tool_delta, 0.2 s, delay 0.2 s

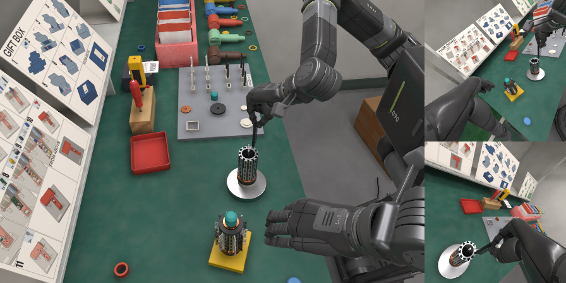R 95 596 606, -7 100 6, -74 -10 66, 0, tips 15 40 124, 16 53 125, 7 45 62, -10 43 56, -22 42 51. L 144 507 250, 8 98 16, 89 0 -45, 96, tips 15 12 123, 21 -106 124, 4 -106 125, -13 -107 122, -28 -104 102. Base. Camera 840, -3 74 67, 100 3 0

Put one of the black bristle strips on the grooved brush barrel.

R500499509500500500501t501513495i502487495m500500500r500500500l501499500 L500500500 B500500500
